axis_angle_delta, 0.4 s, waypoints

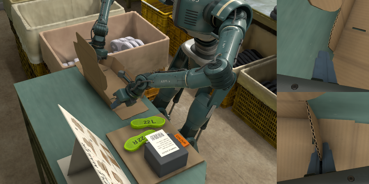R 472 -235 17, 31 13 -94, 32 -95 -2, 2. L 523 104 51, 44 -46 -77, -90 -23 -38, 0. Base. Camera 972 1055 966, -40 -67 -62, -87 50 2

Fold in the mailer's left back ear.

right position: -0.1 -0.5 -1.8; rotation: -0.93 0.10 -0.35 2.1; gripper: 0.0
left position: -0.8 -4.3 -1.3; rotation: 0.99 -0.05 -0.11 2.1; gripper: 0.0
base: 0.0 0.0 0.0
